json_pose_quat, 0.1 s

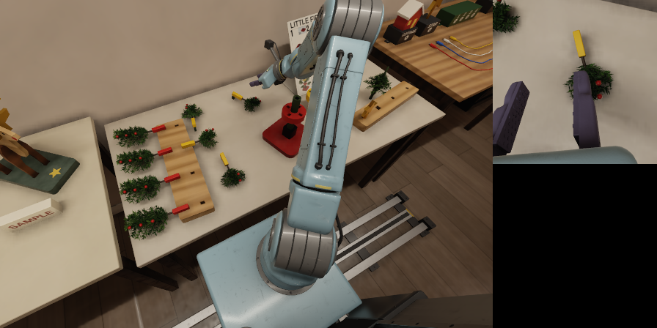R 649 -237 163, 70 41 -58, 51 -86 0, 45. Base. Camera 3 152 698, 49 -25 -83, -46 -89 0
{"arm": {"position": [0.649, -0.237, 0.163], "rotation": [0.121, -0.857, -0.232, -0.443], "gripper": 0.045}, "base": [0.000, 0.000, 0.000]}

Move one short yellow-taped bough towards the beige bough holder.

{"arm": {"position": [0.685, -0.228, 0.120], "rotation": [0.129, -0.850, -0.247, -0.446]}}
